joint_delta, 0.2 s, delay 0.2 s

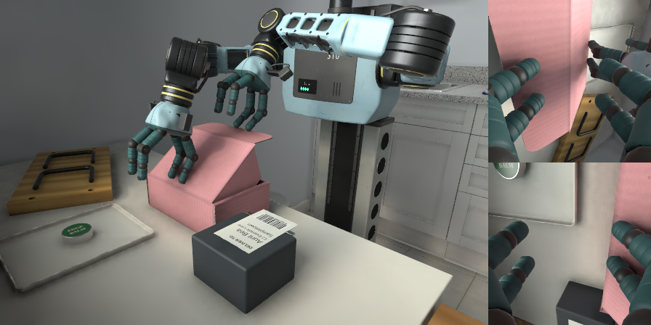R joints 91 7 -87 60 -108 81 54, 633 -17 117, 36 0 -93, -93 1 -36, 71, tips 19 -43 131, 19 44 130, -19 45 131, -19 -43 131. L joints 99 21 -83 118 -115 99 94, 454 8 205, 60 1 -80, 80 2 60, 50, tips 19 33 131, 19 -33 131, -19 -32 131, -19 33 131. Torso joints 596. Base. Camera 936 524 348, -66 -67 -33, -71 70 0

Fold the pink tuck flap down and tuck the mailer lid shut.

R499501499502499498501504i500504501m500501501r500500500 L502498503498507505498501t500500500i500500500m500500500r500500500 B500500500
